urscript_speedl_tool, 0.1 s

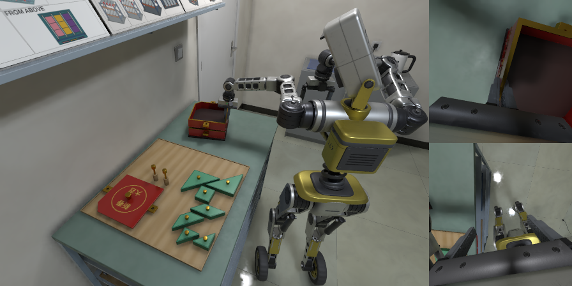R 488 511 973, 0 100 0, 100 0 -6, 110. L 86 716 1158, -3 100 3, -99 -3 14, 6. Base. Camera 1664, 1 62 78, 100 -2 0

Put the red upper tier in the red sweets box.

speedl(in_tool([0.000, 0.000, 0.000, 0.00, 0.00, 0.00]), a=5) # right
rq_move(0) # right
speedl(in_tool([0.014, -0.010, -0.005, 0.00, 0.00, 0.00]), a=5) # left
rq_move(255) # left
set_base([0.000, 0.000, 0.00])
